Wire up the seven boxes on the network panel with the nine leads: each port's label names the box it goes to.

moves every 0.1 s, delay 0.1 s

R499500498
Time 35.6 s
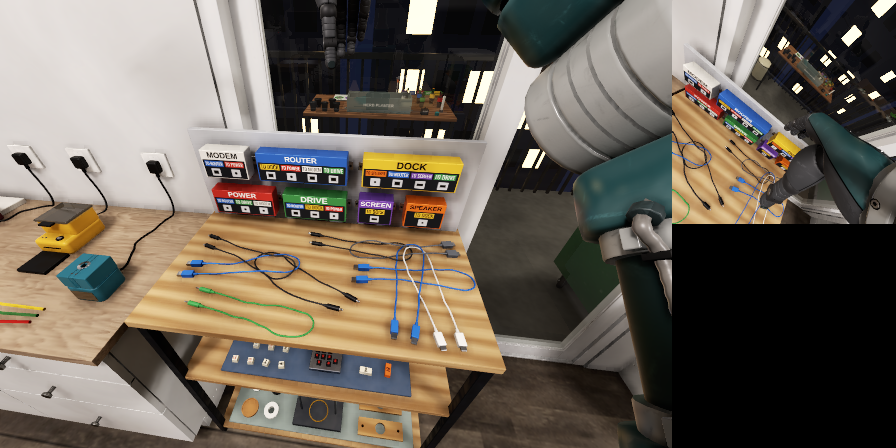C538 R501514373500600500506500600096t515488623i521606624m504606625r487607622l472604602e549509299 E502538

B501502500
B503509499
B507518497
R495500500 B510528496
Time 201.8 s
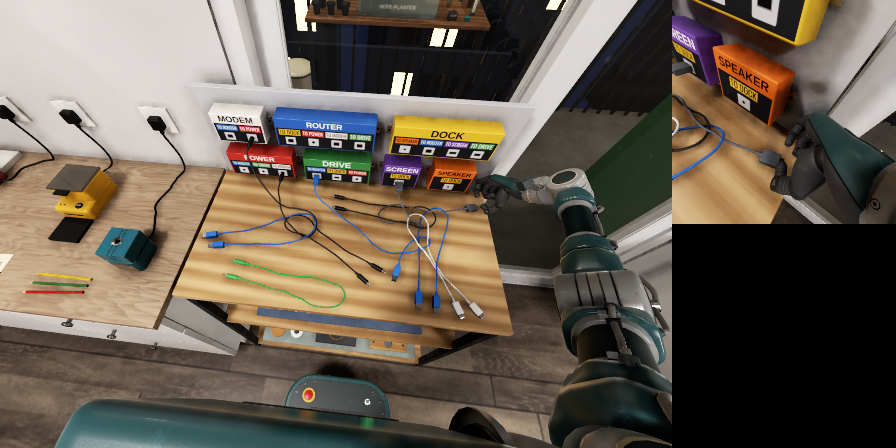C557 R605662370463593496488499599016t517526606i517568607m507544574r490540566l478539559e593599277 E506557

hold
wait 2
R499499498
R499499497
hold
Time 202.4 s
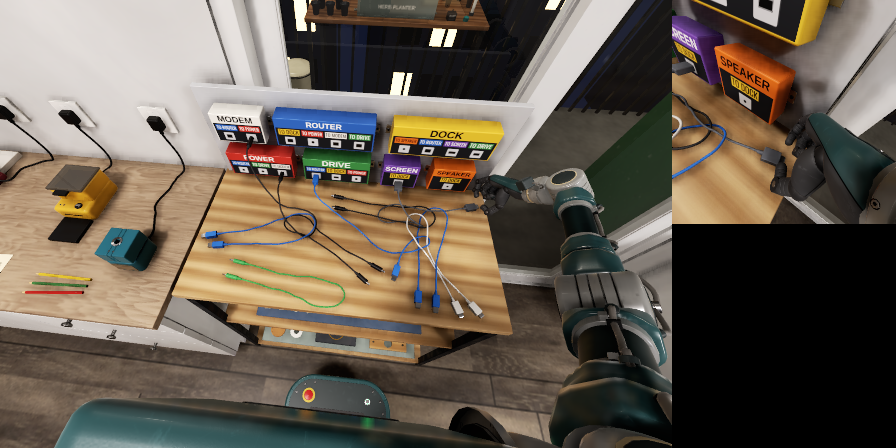C557 R605662370462593496488500599017t517525606i517569607m507544574r490541566l479539560e593599277 E506557

R498498498
hold
hold
hold
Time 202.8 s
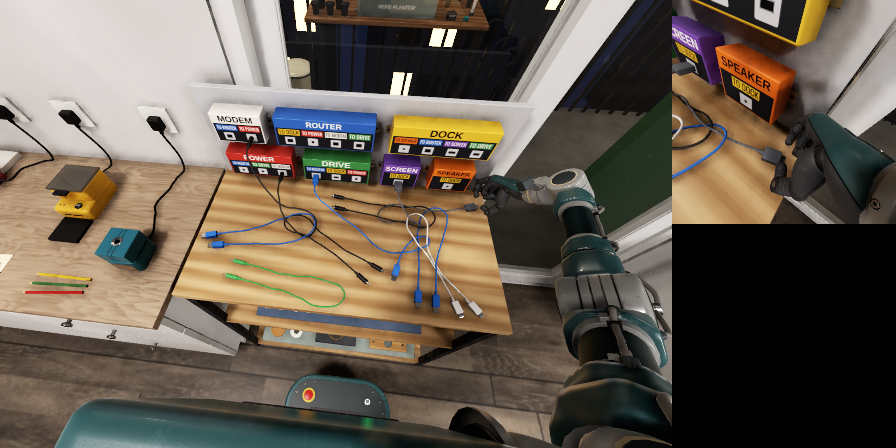C557 R605662370462593496488500599017t517525606i517569608m507544574r490541566l479539560e593599276 E506557

R497499498
R496499498
R495499498500499499500
R495499498
R495500498
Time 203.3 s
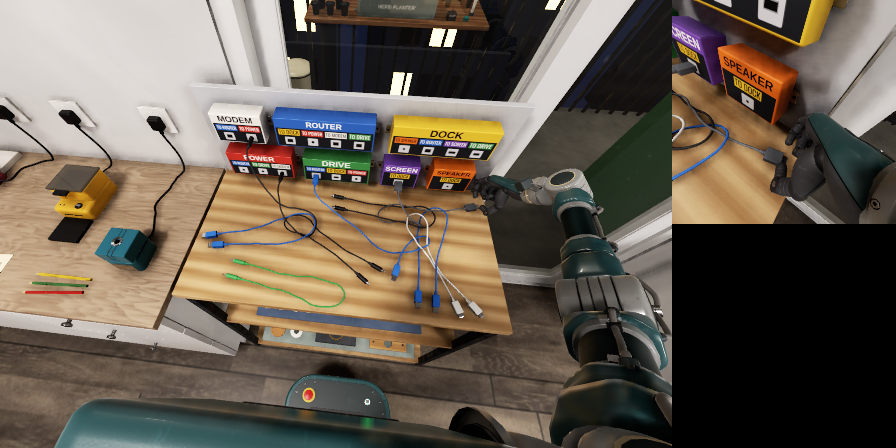C557 R603662370463593495487500599017t517525606i517569608m507544574r490541566l479539560e593600275 E506557

R496501498
R496501498500499499500
R496501499
R497502499
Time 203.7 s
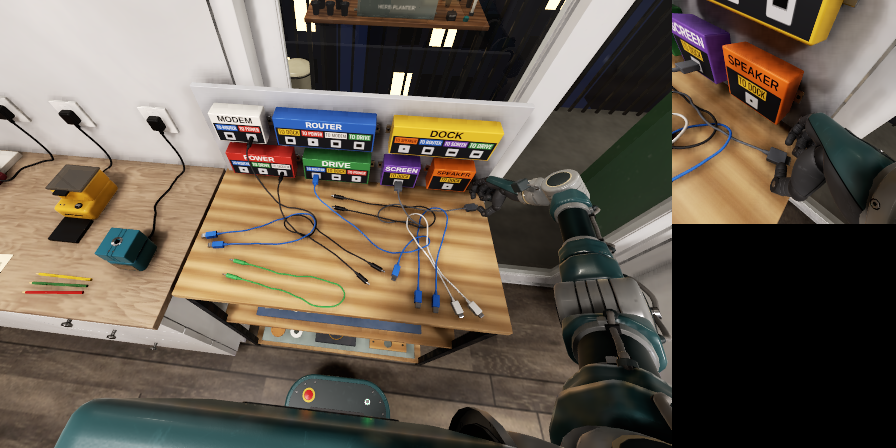C557 R602663369464593495486500599017t517525606i517569607m507544574r490541566l479539560e593601275 E506557

R497502499
R497502499501499499500
R498502498
R498502498
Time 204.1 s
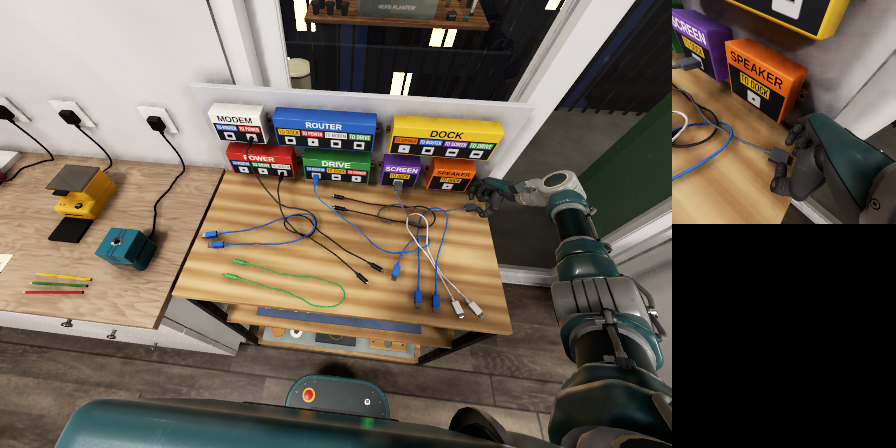C557 R602664369465593495485500599017t517525606i517569607m507544574r490541566l479539560e592601275 E506557

R498503499
R498503499
R499502499
R499502498
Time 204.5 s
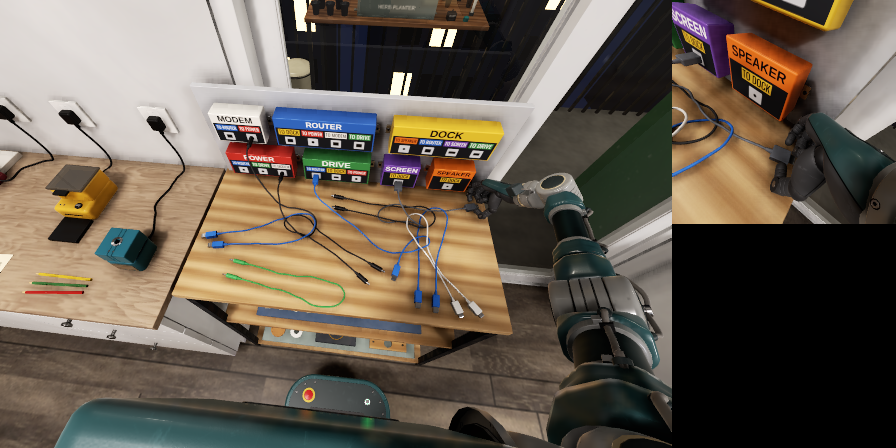C557 R602666369465593495485500599017t517525606i517569608m507544574r490541566l479539560e592601276 E506557

R499502498
R499502498
R499501499
R498502499
